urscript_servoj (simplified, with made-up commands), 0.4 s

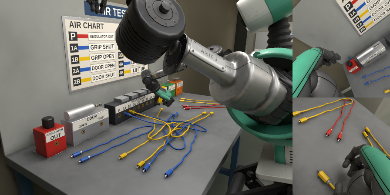R joints 109 20 -120 61 -90 107 4, 593 -270 42, 25 -27 -93, -77 -63 -2, 20, tips 17 22 106, 17 71 107, 6 44 74, -10 40 66, -21 39 59. L joints 133 45 -61 85 84 -115 37, 470 239 487, 0 0 -100, -100 0 0, 96, tips 15 12 123, 21 -106 124, 4 -106 125, -13 -107 122, -28 -104 102. Torso joints 195. Base. Camera 39 727 404, 54 -80 -27, -83 -56 0
right: servoj([1.9038, 0.3553, -2.0874, 1.0685, -1.5673, 1.8683, 0.0649])
right: rq_move(202)
right: set_thumb([0.017, 0.022, 0.106])
right: set_index([0.017, 0.071, 0.107])
right: set_middle([0.006, 0.044, 0.074])
right: set_ring([-0.010, 0.040, 0.066])
right: set_little([-0.021, 0.039, 0.059])
left: servoj([2.3177, 0.7924, -1.0612, 1.4821, 1.4647, -2.0137, 0.6505])
left: rq_move(0)
left: set_thumb([0.015, 0.012, 0.123])
left: set_index([0.021, -0.106, 0.124])
left: set_middle([0.004, -0.106, 0.125])
left: set_ring([-0.013, -0.107, 0.122])
left: set_little([-0.028, -0.104, 0.102])
set_torso([0.195])
set_base([0.000, 0.000, 0.0000])

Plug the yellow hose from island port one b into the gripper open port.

right: servoj([1.8491, 0.3165, -2.1016, 0.9338, -1.5878, 1.8303, -0.0051])
right: rq_move(198)
right: set_thumb([0.017, 0.021, 0.106])
right: set_index([0.017, 0.072, 0.107])
set_base([0.000, 0.000, -0.0002])
